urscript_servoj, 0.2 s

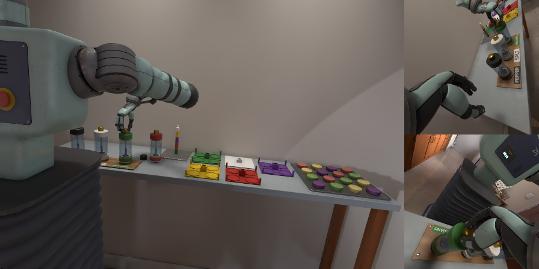R joints 67 44 -60 94 152 -116 -53, 383 -110 1006, 0 0 -100, -90 44 0, 17, tips 13 24 104, 20 53 105, 6 53 105. L joints 102 100 -114 136 86 -34 30, 369 262 1046, 0 0 -100, -77 64 0, 33, tips 13 -17 104, 20 -62 105, 6 -62 105. Torso joints 319. Base. Camera -517 -514 1244, 97 8 -24, 11 -99 8
servoj([1.1749, 0.7727, -1.0550, 1.6385, 2.6515, -2.0249, -0.9199]) # right
rq_move(201) # right
set_thumb([0.013, 0.024, 0.104]) # right
set_index([0.020, 0.053, 0.105]) # right
set_middle([0.006, 0.053, 0.105]) # right
servoj([1.7740, 1.7525, -1.9843, 2.3704, 1.5001, -0.5955, 0.5151]) # left
rq_move(152) # left
set_thumb([0.013, -0.017, 0.104]) # left
set_index([0.020, -0.062, 0.105]) # left
set_middle([0.006, -0.062, 0.105]) # left
set_torso([0.319])
set_base([0.000, 0.000, 0.0000])

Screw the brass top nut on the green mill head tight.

servoj([1.1364, 0.8053, -1.0200, 1.6755, 2.5937, -1.9312, -0.8694]) # right
rq_move(255) # right
set_thumb([0.014, 0.036, 0.101]) # right
set_index([0.019, 0.048, 0.103]) # right
set_middle([0.005, 0.049, 0.103]) # right
servoj([1.7745, 1.7527, -1.9839, 2.3721, 1.4982, -0.5968, 0.5183]) # left
rq_move(153) # left
set_thumb([0.013, -0.016, 0.105]) # left
set_middle([0.006, -0.063, 0.105]) # left
